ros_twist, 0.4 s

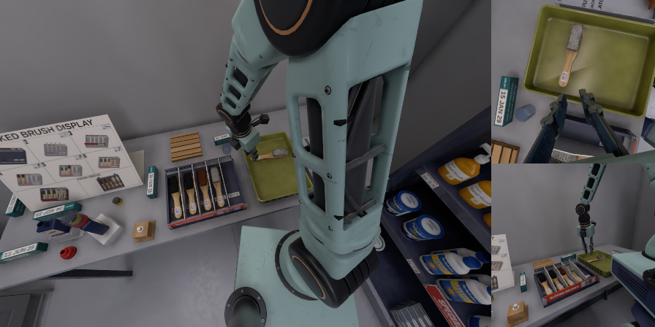R 393 165 117, 18 -17 -97, -65 -76 1, 28. Base. Camera -12 142 695, 53 6 -85, 11 -99 0

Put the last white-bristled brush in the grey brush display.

twist: {linear: {x: 0.084, y: -0.075, z: -0.023}, angular: {x: -0.04, y: -0.05, z: -0.71}}
gripper: {position: 0.028}
cmd_vel: {linear: {x: 0.000, y: 0.000}, angular: {z: 0.000}}
